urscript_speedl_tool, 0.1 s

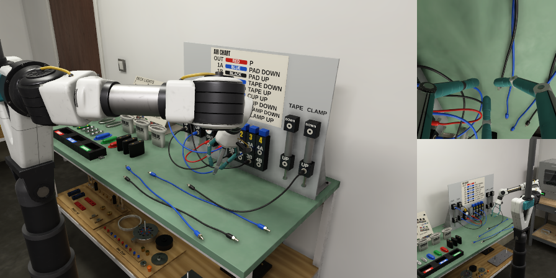R 36 543 1027, -22 90 37, -94 -10 -32, 30, tips 0 -21 200, 18 11 199, -18 11 200. Base. Camera 668, 1 38 92, 100 -1 0

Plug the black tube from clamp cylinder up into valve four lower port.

speedl(in_tool([-0.096, 0.114, 0.104, -0.23, -0.14, -0.60]), a=5)
rq_move(212)
set_thumb([0.000, 0.000, 0.000])
set_index([0.000, 0.000, 0.000])
set_middle([0.000, 0.000, 0.000])
set_base([0.000, 0.000, 0.00])
